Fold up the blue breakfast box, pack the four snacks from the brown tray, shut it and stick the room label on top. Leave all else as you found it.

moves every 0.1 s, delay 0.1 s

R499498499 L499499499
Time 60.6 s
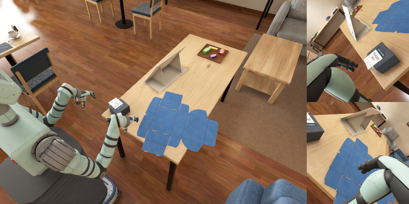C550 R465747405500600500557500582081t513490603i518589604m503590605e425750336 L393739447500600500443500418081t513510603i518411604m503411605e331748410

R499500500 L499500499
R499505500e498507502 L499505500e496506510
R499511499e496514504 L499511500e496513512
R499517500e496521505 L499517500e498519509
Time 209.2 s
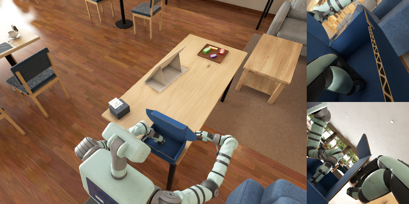C550 R561763390432565534442424530002t513529604i517545605m503542605e571769313 L511799400518598497404518520000t510460602i516463604m504460603e419792392

R477500481504512508500t500504500i500496500
R474500488504515506500t500504500
R473499495503517505500t500504500
R475499500503517504500t500505500
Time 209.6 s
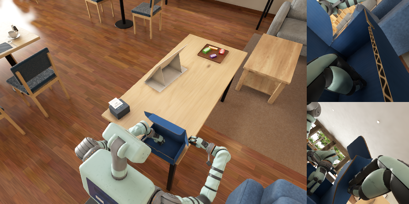C550 R550763387438558553456418538000t513531605i517540605m503542605e560785300 L511799400518598497404518520000t510460602i516463604m504460603e419792392

R477499503502517502500
R480499505501518501500t500506498i500498499m500499499
R484499505501517501500i500498499
R491499504500510501500
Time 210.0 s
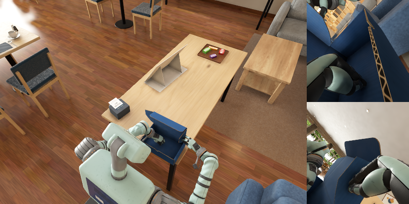C550 R544763389451556567467417546000t512533605i517541605m503541605e547794295 L511799400518598497404518520000t510460602i516463604m504460603e419792392

R497499502500503500500
hold
hold
R503500487497502498500e499501489
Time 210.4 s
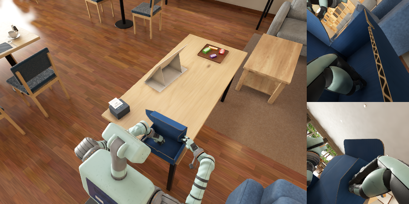C550 R543762389453556568469417546000t512533604i518541605m503541604e545795295 L511799400518598497404518520000t510460602i516463604m504460603e419792392

R507500474495505497500
R506500470493505496500
R501501473492504495500
R492502480490504494500
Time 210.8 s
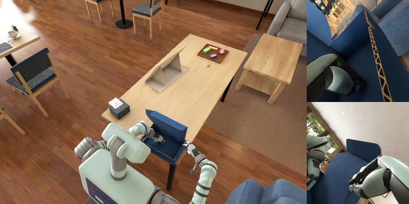C550 R546763377462566565467424557000t512534604i518541605m503541604e547794283 L511799400518598497404518520000t510460602i516463604m504460603e419792392

R482502487488503493500 L498504500
R478502499489503494500 L496488502
R476503510490503495500e507497513 L493469504500502499500
R475503513490502495500e506498520 L488458508499505495500
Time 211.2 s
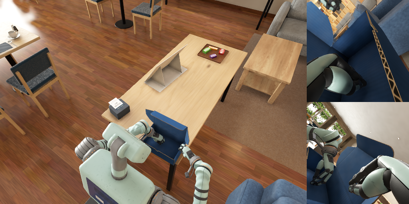C550 R536766377473580553464440572000t512534604i518541605m503541604e551792281 L509791402519598496404519522000t510459602i516463604m504460604e418789396

R474502512491502495500 L482457510497508491500e490488517
R475502512491503495500t501504499 L479459511496509489500e487489514
R476504513491503495500 L478463513496509489500e484489513
R481508514491503496500 L472474518496509490500e479491509
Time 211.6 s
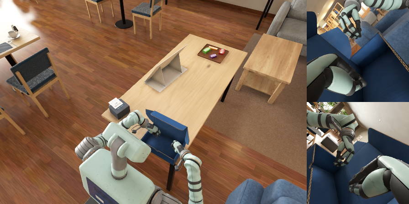C550 R527768381481588544464452580000t512534604i518541605m503541604e554790292 L502775407531594489411533531000t510459602i516463604m504460604e413784403

R485512515490502496500 L465483523496510491500t504494498i501505498m500503499e475493504
R487514516490501496500 L462487525496509491500t502502500i503498501m499499501e475493503
R488515515490501496500 L462488525495509491500t501504500i503497501e476492504
R487515514490502496500 L462488525495509492500e479490505
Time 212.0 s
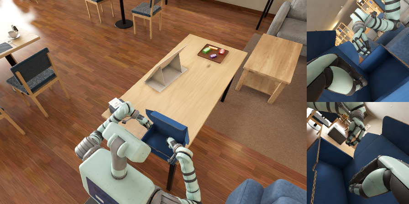C550 R521776389488595528464470588000t512534604i518542605m503541604e555788303 L485768419543587476423549541000t511460601i518462604m503460604e401781405

R487515515491502495500 L464488526496509492500t500504501i502497501m499498502e483487507
R489516514492501496500 L474489529496509492500t499504501e493485512
R490518511493501497500 L487491533495508493500e506484518
R493522507496501498500 L501493538495507494500t499504500i502496501e520481523
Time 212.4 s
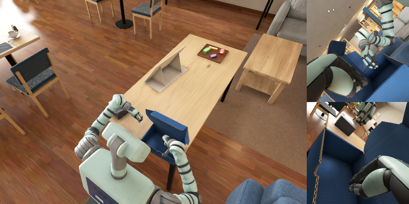C550 R516783395493598517464482592000t512534604i518542605m503541604e552787312 L476764430549580466434559546000t511460601i519463604m502460605e398775410

R495525503 L511495541495507494500t498504500
R496527501 L515495543496507494500
R496525500 L514495540497506494500i502495502e548473523
R498514499 L509497523498503497500e538485511
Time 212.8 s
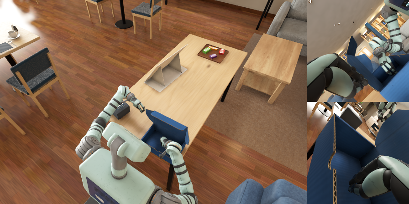C550 R514796396494599516465483592000t512534604i518542605m503541604e547791308 L481762450552572454447570548000t511461600i519463604m502460605e414763421

R500504499 L504499505t498504501i503494502e516495503
Lt497504501e505499501
L500499498501500500500
hold
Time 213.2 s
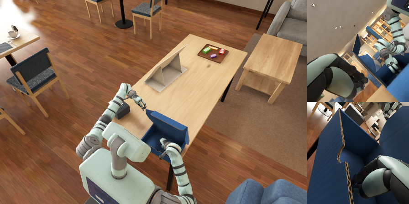C550 R514796396494599516465483592000t512534604i518542605m503541604e546791307 L482762451552572454446569548000t510463601i521460605m502459606e417763421

hold
L500498499i500499500
R500498498 Lt499496498i499503499m500502499
R500497497 Lt500490496i498507498m501504498
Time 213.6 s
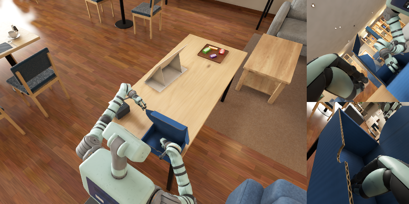C550 R514796396494599516465483592000t512534604i518542605m503541604e547791307 L482762451552572454446569548000t509464601i520461604m502458606e417762421

R501498497 Li498505498
Lt499500500i499498500m501501499
Ri500498500 Lt498503501i499495502
Li499497501
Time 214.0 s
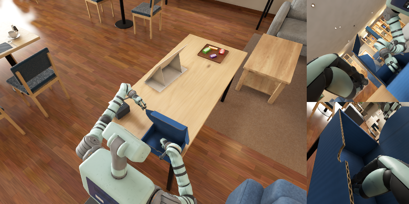C550 R514796396494599516465483592000t512534604i518542605m503541604e547791306 L482762451552572454446569548000t509463601i519462604m502457606e417762421

R500500499 L504498495
R500504500500499500500 L514499488499501499500
R500508500 L522500482
R500510500500499500500 L526499479
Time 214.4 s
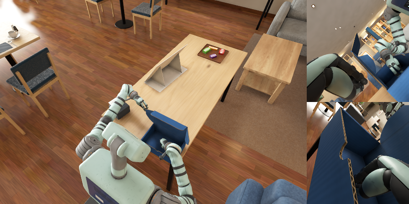C550 R514798396494598516464483592000t512534604i518542605m503541605e547792306 L489762445552571453447570548000t508463601i519461605m502457606e420765419

R500509499500499500500t501506498i499496498m501499500 L518499478498500498500i499500500
R500509500t502516494i499489495m501495498 L500501477496499495500
Rt504523488i498482491m501491496 L488503475494495493500
Rt504524486i497481490m501491494 L489503474494490493500
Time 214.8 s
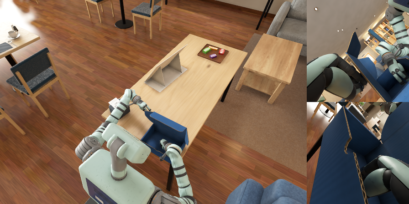C550 R514799396493598516463482591000t512540602i519539604m504539604e547791305 L489763434560564452450577541000t508464601i517462604m502457606e418775412

Rt504523487m500492495 L495502473495487493500i500499500
Rt505521488 L502500472496485494500e500536458
Rm501493497 L508499473497484496500t500500501e507531457
L511500477498483497500e509525458
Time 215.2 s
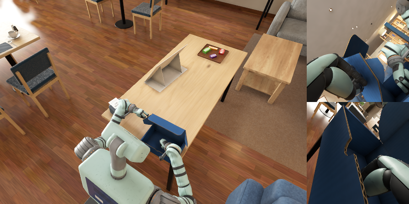C550 R514799396493598516463482591000t512540602i517537604m506540604e547792306 L490763425573558463449582526000t508464601i517463603m502457606e417791394

L512500482499482498500e503518464
L512499486499482499500e496514470
L511499490500485499500e494509479
L507499494
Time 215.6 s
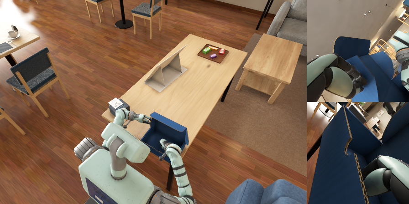C550 R514799396494598517463482591000t512540602i517537604m506540604e547792306 L495763419581556484445583511000t508463602i518461604m502458606e415797380

L503499498500499500500
hold
hold
L486499499500497504500
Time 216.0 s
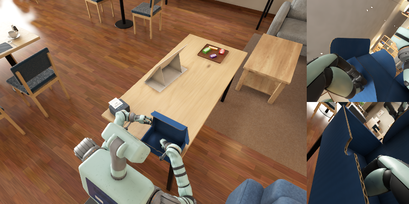C550 R514799396494598517463482591000t512540602i517537604m506540604e547792306 L494763419581556485444583510000t508463602i518461604m502458606e415798380

L471498498501495508500t500501499
L466496498501495509500
L466495500501495509500t500501500
L467492501501494509500e469492504
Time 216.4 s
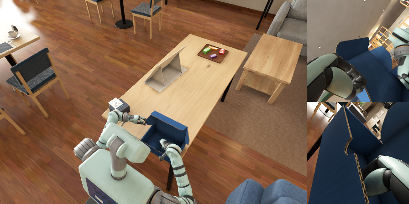C550 R514799396494598517463482591000t512540602i517537604m506540604e547792306 L479762419573567493433574506000t508464601i518461604m502457606e401796380

R502505500 L470491502501494509500m500501500e472490506
R506497505499506500500 L482495502500496512500t499509502i501492503m499493501e475487513
R511489512499511500500 L495499501499497515500t498524503i501476504m500478502e481483522
R516489518500511501500 L500500500499497516500t500532502i500465502m499472501e485481526
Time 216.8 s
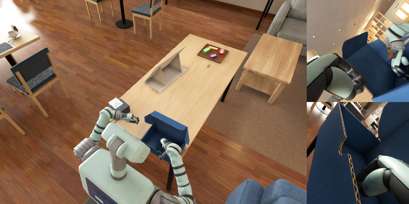C550 R518797400495599516473483595000t512540602i517537604m506540604e546791308 L472761420559581498419559501020t507478604i519446608m501444608e390790386

R520494520501510500500 L500499498500497517500t502526500i499476499m501475499
R521497519501509500500 L500499498500497517500i499484498
R520497519501507500500 L500500499500498516500t503506500i500490497m502493498
R517498520t503518490i499488494m498494497 L500500499499498516500i500495498
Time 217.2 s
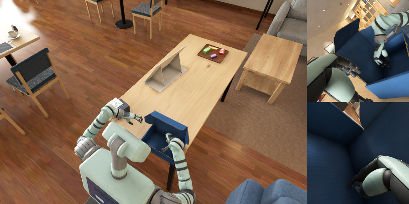C550 R527796409497598517484483597000t512540602i517537604m506540604e547789314 L471762420536593499407536497060t510498604i518425606m503425606e384779399

R515499521t502511494i500493497m497497499 L501500499499497516500e497472526
R515499520t501503498i501499500m498500501 L501500500500497516500t501500500
R515498519t500496500i501504501m499502501 L501500499500497516500
R514498519t499495501m500502501 L500501499499497516500
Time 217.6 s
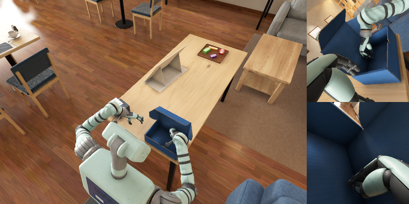C550 R533796418497598517484483597000t512540601i520539604m503540605e549784321 L471763421515599500401515493061t511498604i518424605m503424605e383765411

R513498518 L500501499499497515500t501499500
R508498511 L500499500500498509500
L500498499500500503500
Rt499497500i501503501
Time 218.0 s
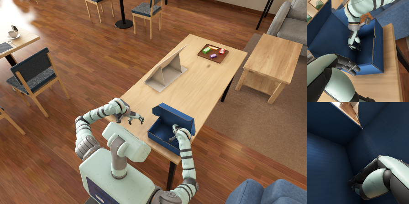C550 R536796423497598517484482597000t511538601i519538604m503541605e550781325 L470764421500600500401500490060t512497604i518424605m503424605e384756417

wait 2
Ri501503501
hold
Ri502503501 L501499498
hold
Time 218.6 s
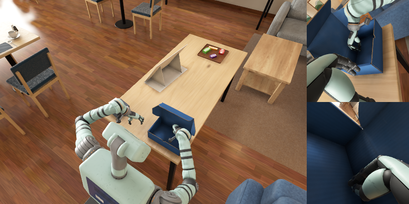C550 R536796423497598517484482597000t511538601i520539605m503541605e550781325 L470764421500600500400500490060t512497604i518424605m503424605e384756417

hold
hold
R490487487500502500500
R480476475499503500500t499498501m500501501e494508493
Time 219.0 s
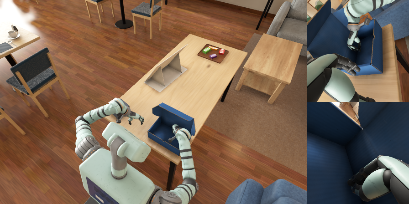C550 R535794421497598517485482597000t511537601i521540605m503542605e550782324 L470764421500600500400500490060t512497604i518424605m503424605e384756417

R481470471t498490502i501508502m499509502
R488468471499501500500t498475503i501524504m498523503 L500498498
R497466471498499500500t499468501i502535502m500529500
R505466471497498500500t501474500i499529500m501526499
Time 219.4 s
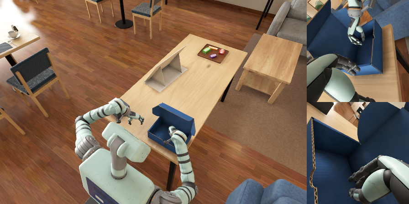C550 R529781409498599516486484598032t509516604i522560609m501562608e550783321 L470764420500600500400500490060t512497604i518424605m503424605e384756417

R512471469496497499500t502485499m502515497
R517478466496497499500t502494500i497509498
R521483464496497500500i498508497e524491482
R523488462495497500500i499507498e524491477
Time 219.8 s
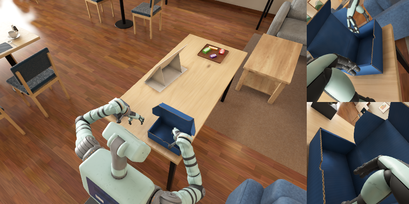C550 R536771394498599512482488598061t511502604i519575608m503576605e560779316 L470764421500600500400500490060t512497604i518424605m503424605e384756417

R524490461495497499500t501501500e525489473
R524490461496496499500i499499499m500499500e525487470
R524490461495496499500e524486468
R524490461495497499500t501500501i499497499e522484467
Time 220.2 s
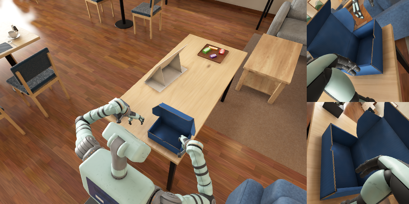C550 R547767375499600505477495597061t512503604i518576606m503576605e571774302 L470764420500600500400500490060t512497604i518424605m503424605e384756417

R524490461495497499500e519484465
R522490464496497500500e515485467
R513493478497498500500e508490481
R504497492e503496495
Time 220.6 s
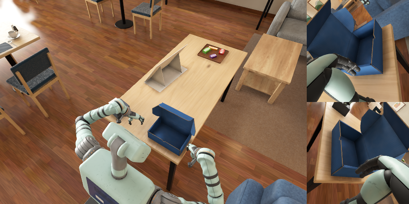C550 R555764363500600501473499596060t513502605i518575605m503576605e576769289 L471764420500600500400500490060t512497604i518424605m503424605e384756417

Re501498500
hold
hold
hold
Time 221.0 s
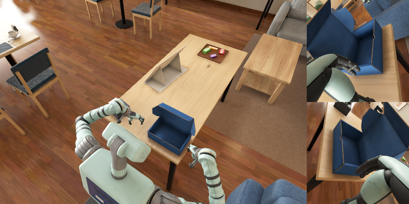C550 R555764363500600500473500596060t513503605i518575605m503576605e577768289 L471764420500600500400500490060t512497604i518424605m503424605e384756417

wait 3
B500501499
B498503497
B496507495
B494511492
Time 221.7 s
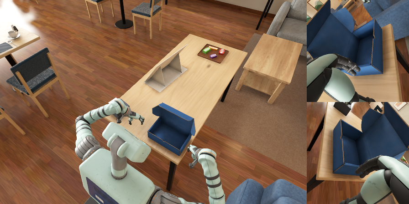C550 R554764362500600500474500597060t513503605i518575605m503576605e575768288 L471764420500600500400500491060t512497604i518424605m503424605e383756417

B492515488
B490519485
B489522483
B487526480
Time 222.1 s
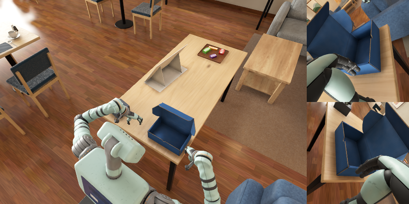C550 R548764359500600500478500598060t513503605i518575605m503576605e565768283 L467764420500600500400500495060t512497604i518424605m503424605e379756421

B485530477
B483533475
B482536472
B481539469
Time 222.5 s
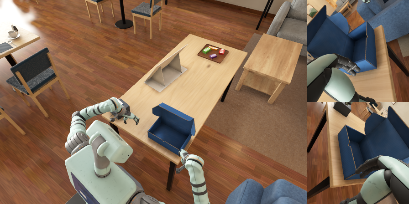C550 R537764354500600500485500599060t513503605i518575605m503576605e547768277 L460764421500600500400500502060t512497604i518424605m503424605e373756429

B479542467
B477545466
B476548463
B475551461
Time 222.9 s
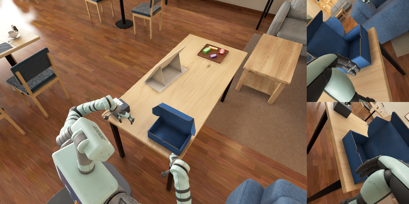C550 R520764349500600500495500600060t513503605i518575605m503576605e521768271 L451764423500600500401500513060t512497604i518424605m503424605e365756441

B474553459
B473555457
B473558456
B472560455
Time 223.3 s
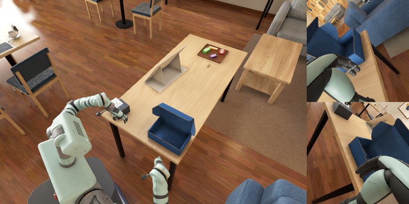C550 R499764344500600500509500600060t513503605i518575605m503576605e490768267 L440764427500600500403500526060t512497604i518424605m503424605e357756456

B471561453
B470562452
B469563451
B469564451
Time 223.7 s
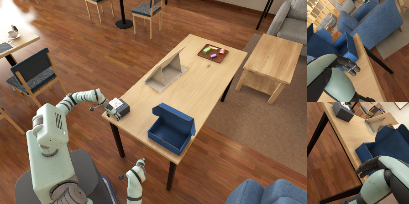C550 R475764342500600500523500597060t513503605i518575605m503576605e453768267 L428764433500600500408500539060t512497604i518424605m503424605e350756474

R499499500 B469566450
B468567449
B468567449
B469566449
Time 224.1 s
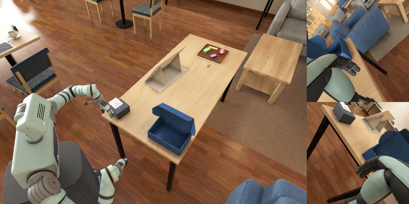C550 R445764345500600500540500592060t513503605i518575605m503576605e415768274 L416764443500600500417500555060t512497604i518424605m503424605e346756494

B469566449
B469566449
B469565450
B469564451
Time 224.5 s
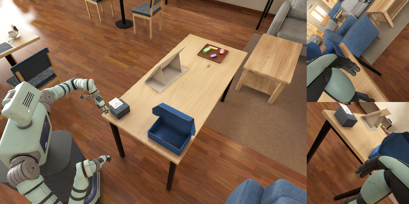C550 R423764351500600500552500585060t513503605i518575605m503576605e379768286 L407764452500600500425500566060t512497604i518424605m503424605e346756515

B469563451
B470562452
B471561454
B472559455
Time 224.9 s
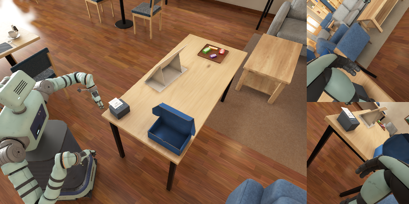C550 R399764361500600500565500576060t513503605i518575605m503576605e347768303 L399764462500600500436500577060t512497604i518424605m503424605e348756534

B473557456
B473555458
B474552460
B476550461
